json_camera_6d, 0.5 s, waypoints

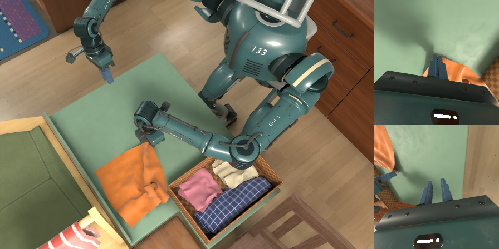R -277 -162 1266, 16 65 75, -65 -50 57, 20. L -128 54 1258, -4 41 91, 61 73 -30, 1. Base. Camera 1212, 4 -42 -91
{"right": {"position": [-0.277, -0.162, 1.266], "rotation": [-0.747, 0.573, -0.337, -0.646, -0.504, 0.573], "gripper": 0.020}, "left": {"position": [-0.128, 0.054, 1.258], "rotation": [0.792, -0.542, 0.282, 0.610, 0.733, -0.302], "gripper": 0.001}, "base": [0.000, 0.000, 0.000]}

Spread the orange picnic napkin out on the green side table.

{"right": {"position": [-0.277, -0.162, 1.266], "rotation": [-0.747, 0.573, -0.337, -0.646, -0.504, 0.573], "gripper": 0.020}, "left": {"position": [-0.101, 0.019, 1.275], "rotation": [0.792, -0.543, 0.280, 0.609, 0.733, -0.301], "gripper": 0.000}, "base": [0.000, 0.000, 0.000]}
